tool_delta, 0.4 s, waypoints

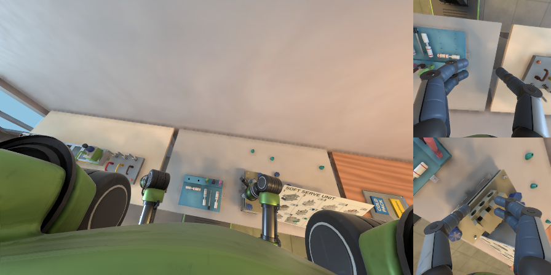R 240 826 156, 12 93 35, 69 -33 64, 42, tips 0 -30 145, 12 29 147, -12 29 146. L -263 784 146, 0 100 0, -99 0 16, 48, tips 0 33 145, 12 -32 146, -12 -32 147. Base. Camera 1022, 0 86 51, 100 0 0

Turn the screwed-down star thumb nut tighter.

R519539513505488574501t500500500i500501500m500500500 Lt500500500i500500500m500500500 B500500500
